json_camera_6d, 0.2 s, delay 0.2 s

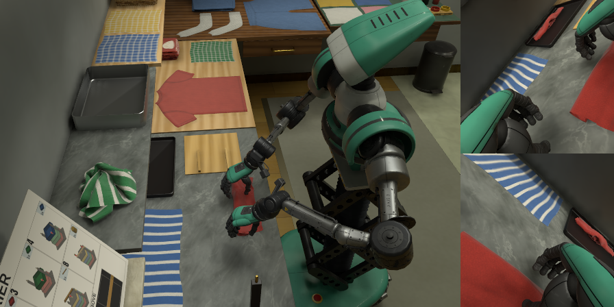R 28 148 1576, 5 74 67, -99 13 -7, 48, tips 15 15 124, 21 78 126, 4 78 125, -13 78 122, -27 81 109. L 46 250 1377, 2 75 67, 93 22 -28, 33, tips 14 -23 125, 21 -71 125, 4 -71 125, -13 -71 122, -28 -73 109. Base. Camera 1210, 0 -75 -66
{"right": {"position": [0.028, 0.148, 1.576], "rotation": [0.140, 0.657, -0.741, -0.989, 0.133, -0.069], "gripper": 0.048, "thumb": [0.015, 0.015, 0.124], "index": [0.021, 0.078, 0.126], "middle": [0.004, 0.078, 0.125], "ring": [-0.013, 0.078, 0.122], "little": [-0.027, 0.081, 0.109]}, "left": {"position": [0.046, 0.250, 1.377], "rotation": [0.356, -0.627, 0.693, 0.934, 0.223, -0.277], "gripper": 0.033, "thumb": [0.014, -0.023, 0.125], "index": [0.021, -0.071, 0.125], "middle": [0.004, -0.071, 0.125], "ring": [-0.013, -0.071, 0.122], "little": [-0.028, -0.073, 0.109]}, "base": [0.000, 0.000, 0.000]}

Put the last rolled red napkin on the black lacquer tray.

{"right": {"position": [0.030, 0.169, 1.591], "rotation": [0.127, 0.658, -0.742, -0.990, 0.126, -0.058], "gripper": 0.047, "thumb": [0.015, 0.015, 0.124], "index": [0.021, 0.078, 0.126], "middle": [0.004, 0.078, 0.125], "ring": [-0.013, 0.079, 0.122], "little": [-0.027, 0.081, 0.109]}, "left": {"position": [0.046, 0.250, 1.377], "rotation": [0.356, -0.627, 0.693, 0.934, 0.224, -0.277], "gripper": 0.033, "thumb": [0.015, -0.023, 0.125], "index": [0.021, -0.071, 0.125], "middle": [0.004, -0.071, 0.125], "ring": [-0.013, -0.071, 0.122], "little": [-0.028, -0.074, 0.109]}, "base": [0.000, 0.000, 0.000]}
